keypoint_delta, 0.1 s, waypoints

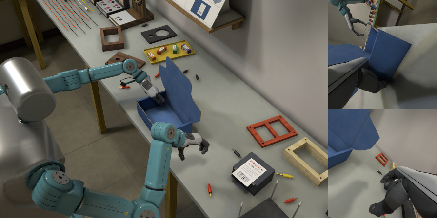R 103 1069 813, 10 99 -2, 91 -8 40, 67, tips 15 6 124, 21 88 125, 4 88 125. L -29 1166 1212, 46 87 21, -54 8 84, 4, tips 14 -47 122, 21 -66 124, 4 -68 125. Base. Camera 1969, 0 71 70, 100 1 0

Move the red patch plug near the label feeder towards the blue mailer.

R513500490489500509504501496t500500500i500499501m500499500 L499501500505499495500499502t503482491i499512496m500507498 B500500500
